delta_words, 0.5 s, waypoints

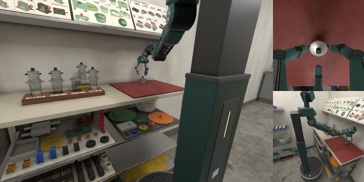R 63 157 1186, 0 100 0, 100 0 1, 66, tips 0 -41 152, 36 21 152, -36 21 153. Base. Camera 266, 1 26 96, 100 -3 0

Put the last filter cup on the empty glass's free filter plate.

R down 56 ccw 1 close 7t500504500i496498500m504497500 B500500500
